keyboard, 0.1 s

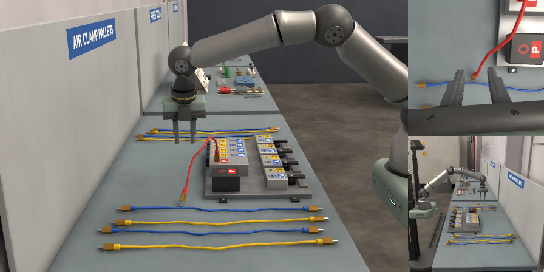R -59 374 1175, -2 98 22, 100 0 9, 32. Base. Camera 552, -1 30 95, 100 2 0

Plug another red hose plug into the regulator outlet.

> a1 f17 s9 k1 e7
